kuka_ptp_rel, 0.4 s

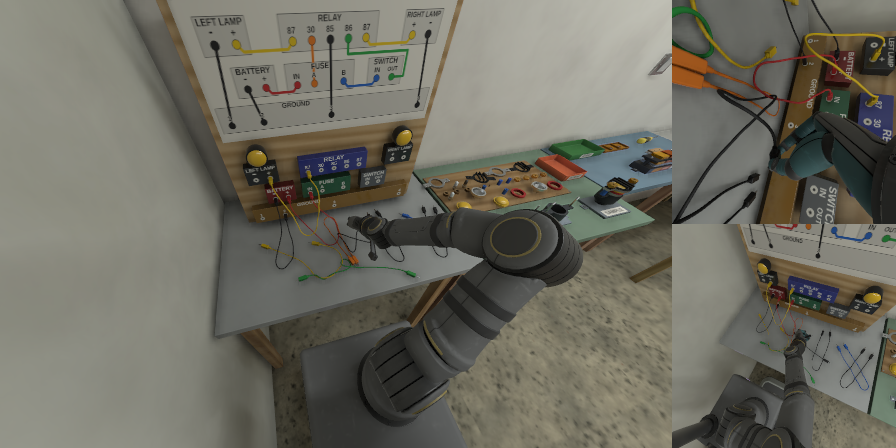R joints 78 39 68 132 21 -22 -117, 509 -85 71, 50 -49 -71, 70 71 0, 2, tips 12 28 105, 13 47 106, 6 37 53. Torso joints 518. Base. Head -15 48. Camera 15 138 669, 65 -17 -74, -26 -97 0

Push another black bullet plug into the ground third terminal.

PTP_REL {A1 -2.63, A2 7.92, A3 -1.07, A4 -9.34, A5 -9.80, A6 15.48, A7 -5.35}
GRIP(0.5)
